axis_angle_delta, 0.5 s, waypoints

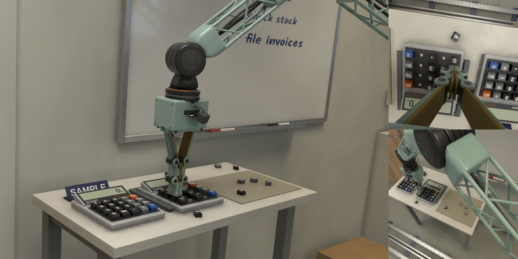R 935 -362 854, 0 0 -100, 100 0 0, 0. Base. Camera 1762 560 1248, -68 -71 -19, -73 68 8

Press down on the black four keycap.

position: 0.0 -2.6 -0.9; rotation: 0.88 -0.34 0.33 0.1
base: 0.0 0.0 0.0
